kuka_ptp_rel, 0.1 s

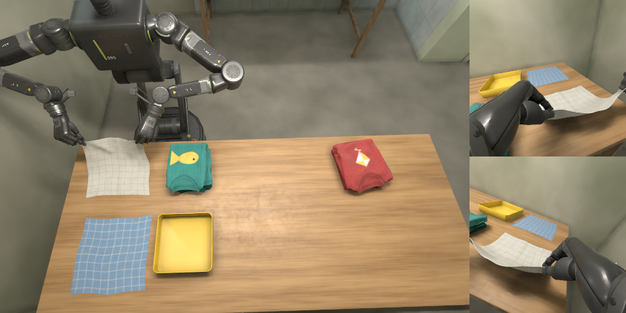R joints 91 71 -105 139 24 -51 100, 421 -174 131, 23 37 -90, 97 -3 23, 0, tips 11 42 125, 17 51 126, 6 45 63, -10 43 56, -22 42 51. L joints 66 54 -80 134 19 -53 102, 429 58 132, 18 -57 -80, -97 2 -24, 0, tips 14 -41 125, 17 -51 125, 7 -45 63, -10 -43 56, -22 -42 51. Torso joints 270. Base. Camera 969 443 1074, -42 2 -91, 7 100 -1

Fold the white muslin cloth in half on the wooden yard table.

R: PTP_REL {A1 0.62, A2 -0.22, A3 0.06, A4 -1.07, A5 2.14, A6 0.56, A7 -1.28}
R: GRIP(0.5)
L: PTP_REL {A1 1.45, A2 -0.73, A3 -0.33, A4 -0.80, A5 2.25, A6 -1.09, A7 -0.89}
